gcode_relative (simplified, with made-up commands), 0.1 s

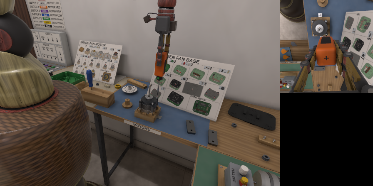R 412 -366 296, 0 0 -100, 100 -9 0, 41. Base. Camera -242 -489 484, 83 28 -48, 33 -94 3

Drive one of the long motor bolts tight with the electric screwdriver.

G91 G1 X0.1 Y-0.8 Z-3.6 A0.0 B0.0 C0.0 S31.8
